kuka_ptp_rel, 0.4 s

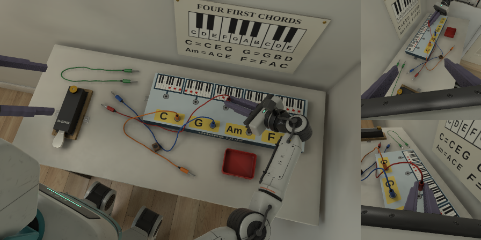R joints 74 42 -64 43 -54 79 -81, 644 -257 112, 22 79 -56, 96 -27 0, 14. L joints 74 74 -22 133 -68 84 21, 364 190 338, 50 -55 -67, -71 -70 5, 128. Torso joints 255. Base. Camera 246 -295 994, 28 18 -94, 45 -89 -3

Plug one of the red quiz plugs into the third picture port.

R: PTP_REL {A1 -2.06, A2 -0.84, A3 0.44, A4 -1.49, A5 0.41, A6 -0.89, A7 -2.49}
R: GRIP(0.1)
L: PTP_REL {A1 -0.07, A2 0.09, A3 0.05, A4 0.01, A5 0.05, A6 -0.06, A7 -0.06}
